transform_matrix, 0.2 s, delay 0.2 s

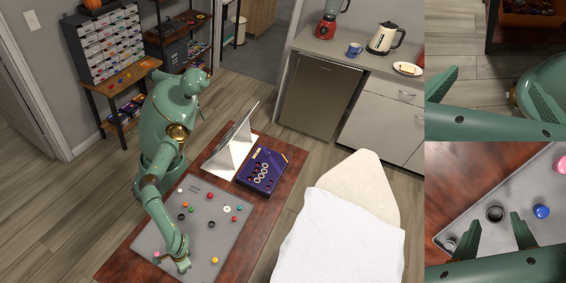R 271 -792 775, 0 -1 -100, -64 77 0, 45. L 209 352 558, 49 -42 -77, -65 -76 0, 110. Base. Camera 403 -1207 1930, -4 71 -71, 100 8 3
right matrix: -0.772 -0.636 -0.005 0.271 -0.635 0.772 -0.007 -0.792 0.008 -0.002 -1.000 0.775; gripper: 0.045
left matrix: 0.581 -0.652 0.487 0.209 -0.503 -0.758 -0.415 0.352 0.640 -0.003 -0.768 0.558; gripper: 0.110
base: 0.000 0.000 0.000

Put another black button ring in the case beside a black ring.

right matrix: -0.772 -0.636 -0.005 0.274 -0.636 0.772 -0.006 -0.791 0.008 -0.002 -1.000 0.751
